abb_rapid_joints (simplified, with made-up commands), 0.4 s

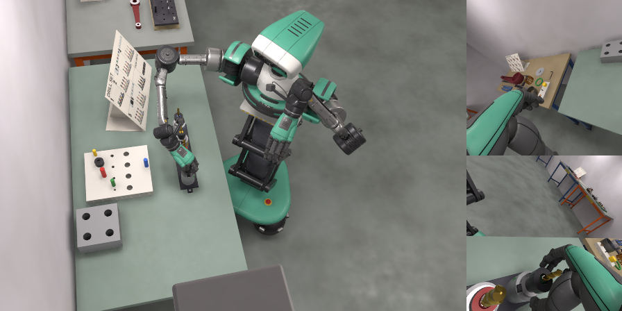R joints 111 57 -119 96 -47 55 113, 472 -190 139, 0 0 -100, 6 100 0, 52, tips 15 13 124, 24 80 125, 6 80 125, -10 39 64, -21 39 58. L joints 120 38 -59 92 82 -115 50, 437 153 540, 0 0 -100, -100 0 0, 96, tips 15 12 123, 21 -106 124, 4 -106 125, -13 -107 122, -28 -104 102. Torso joints 312. Base. Camera 1299 337 1834, -49 -19 -85, -47 88 8
T_ROB_R: MoveAbsJ [111.1,57.3,-119.2,95.7,-47.0,55.5,113.2], v10, fine, tool0;
T_ROB_R: g_MoveTo 51.9;
T_ROB_R: Set_thumb [15.4,13.4,124.2];
T_ROB_R: Set_index [23.9,80.1,125.5];
T_ROB_R: Set_middle [5.9,80.4,125.0];
T_ROB_R: Set_ring [-10.0,39.4,63.9];
T_ROB_R: Set_little [-21.3,39.4,58.1];
T_ROB_L: MoveAbsJ [120.0,37.6,-58.7,91.7,81.6,-114.7,50.0], v10, fine, tool0;
T_ROB_L: g_MoveTo 96.0;
T_ROB_L: Set_thumb [15.0,12.0,123.1];
T_ROB_L: Set_index [21.1,-105.7,124.2];
T_ROB_L: Set_middle [4.0,-106.2,125.3];
T_ROB_L: Set_ring [-12.5,-106.9,121.5];
T_ROB_L: Set_little [-28.1,-104.4,102.2];
Set_torso [312.1];
Set_base [0.0,0.0,0.0];

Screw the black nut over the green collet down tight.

T_ROB_R: MoveAbsJ [103.0,41.4,-111.7,74.9,-43.1,87.0,72.5], v300, fine, tool0;
T_ROB_R: g_MoveTo 51.3;
T_ROB_R: Set_thumb [15.4,13.2,124.4];
T_ROB_R: Set_index [24.0,79.8,125.5];
T_ROB_R: Set_middle [5.9,80.5,125.1];
T_ROB_R: Set_ring [-10.0,40.3,65.7];
T_ROB_R: Set_little [-21.3,39.5,59.5];
T_ROB_L: MoveAbsJ [120.0,37.7,-58.6,91.8,81.7,-114.8,50.0], v10, fine, tool0;
